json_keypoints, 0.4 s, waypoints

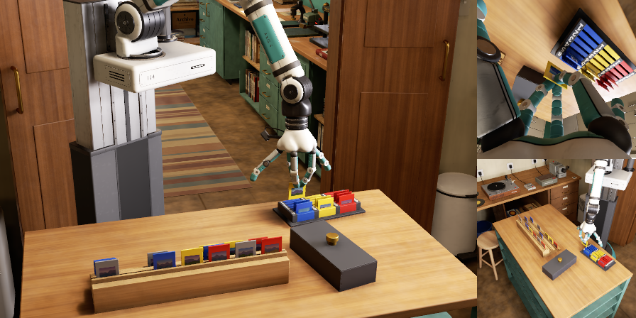R 614 82 131, 10 -5 -99, 67 74 3, 149, tips 0 -119 127, 7 -2 145, 69 95 129, -6 9 147, -10 -3 147. Base. Camera 1633 -1193 858, -65 66 -38, 72 70 0
{"arm": {"points": [601.4, 88.4, 250.5, 556.9, 20.1, 128.6, 670.6, 144.4, 134.0], "thumb": [0.0, -118.7, 127.0], "index": [6.7, -1.8, 144.9], "middle": [68.9, 94.6, 129.4], "ring": [-5.6, 9.5, 146.9], "little": [-9.5, -3.0, 146.9]}, "base": [0.0, 0.0, 0.000]}

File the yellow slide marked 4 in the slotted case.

{"arm": {"points": [600.7, 186.4, 230.8, 560.7, 117.5, 108.8, 669.4, 242.1, 114.9], "thumb": [0.0, -118.9, 126.8], "index": [0.9, -0.3, 141.3], "middle": [69.2, 94.8, 129.1], "ring": [-3.8, 5.5, 144.8], "little": [-3.6, -0.1, 143.7]}}
